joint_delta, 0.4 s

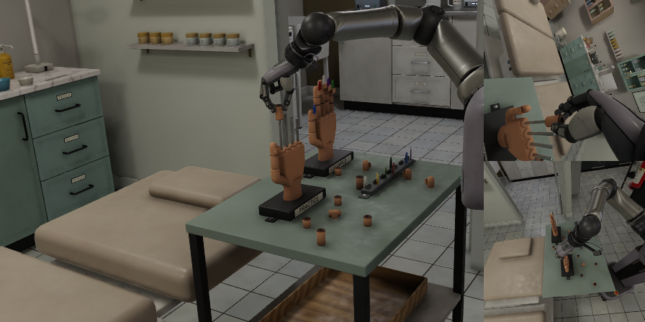R joints 137 49 62 104 -94 -72 43, 532 -165 1121, 3 -20 -98, 99 10 1, 11, tips 12 27 104, 21 49 105, 5 51 105, -9 36 47. Torso joints 755. Base. Camera 93 1188 1468, 35 -88 -31, -94 -34 -8

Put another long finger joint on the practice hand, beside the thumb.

R471522466549444550553489t502511496i499494498m500495498r500500500 B500500500
